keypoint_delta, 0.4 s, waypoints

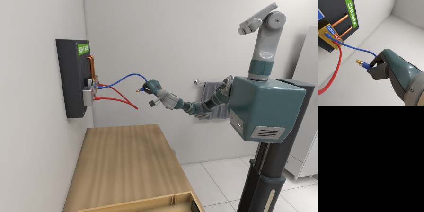R -74 268 1018, -54 40 74, -35 -91 23, 0, tips 15 43 123, 16 55 125, 6 45 63, -10 43 56, -22 42 51. Base. Camera 635, 2 34 94, 100 -6 0

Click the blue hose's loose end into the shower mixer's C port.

R421447466511558455515564470t510547462i514446454m500500500r499499500l501500501 B500500500
